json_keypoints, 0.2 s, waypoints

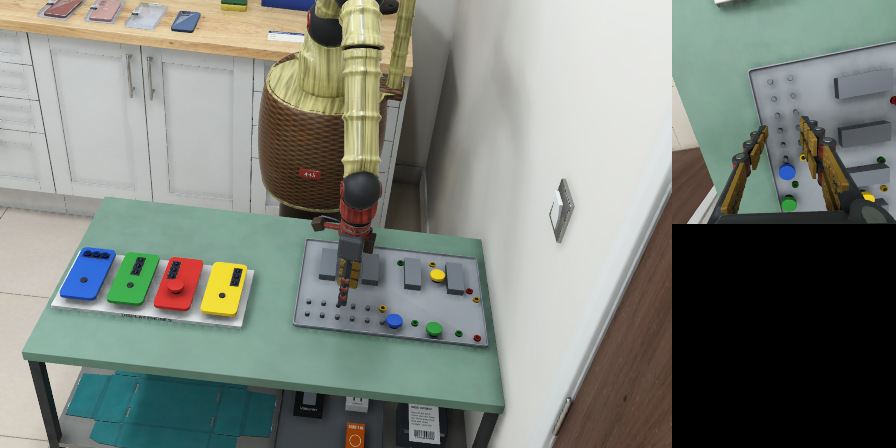R 650 161 89, 1 -1 -100, -100 6 -1, 50. Base. Camera 1852 208 1220, -78 -6 -62, -14 99 9
{"arm": {"points": [648.8, 162.3, 208.6, 684.7, 158.9, 88.9, 614.3, 163.0, 88.4]}, "base": [0.0, 0.0, 0.000]}

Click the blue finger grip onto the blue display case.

{"arm": {"points": [650.4, 219.9, 205.4, 685.8, 216.1, 85.6, 616.1, 222.6, 85.3]}, "base": [0.1, 0.0, 0.000]}
